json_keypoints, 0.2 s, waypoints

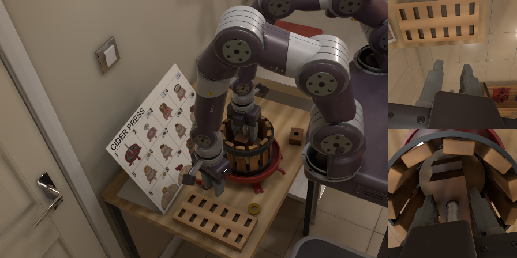R 379 0 161, 0 0 -100, 100 -1 0, 50. L 329 280 253, 0 0 -100, -97 26 0, 28. Base. Camera -87 859 1219, 43 -55 -72, -85 -51 -12
{"right": {"points": [379.8, 0.5, 280.7, 344.6, 0.5, 160.8, 414.2, 0.1, 160.6]}, "left": {"points": [329.2, 279.9, 373.3, 306.2, 286.0, 253.3, 352.3, 273.6, 253.3]}, "base": [0.0, 0.0, 0.000]}

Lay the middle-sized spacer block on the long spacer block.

{"right": {"points": [380.2, 0.4, 280.1, 342.2, 0.4, 160.2, 417.5, 0.0, 160.0]}, "left": {"points": [329.3, 279.9, 373.2, 306.4, 286.0, 253.2, 352.5, 273.6, 253.2]}, "base": [-0.1, 0.0, 0.000]}
